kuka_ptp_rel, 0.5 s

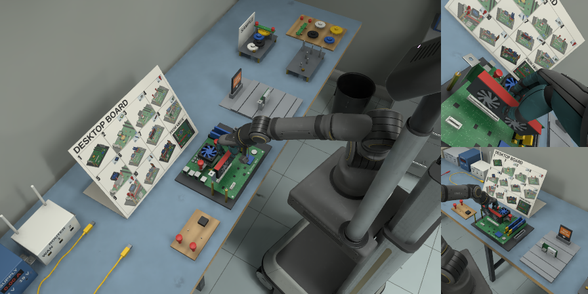R joints -128 26 -89 121 16 26 20, 371 283 121, 0 0 -100, 97 25 0, 13, tips 12 26 104, 19 51 106, 6 51 105. Torso joints 523. Base. Camera -177 807 1157, 45 -41 -79, -67 -74 0

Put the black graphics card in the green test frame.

PTP_REL {A1 2.23, A2 0.31, A3 2.79, A4 0.44, A5 0.32, A6 -1.57, A7 0.30}
GRIP(0.3)
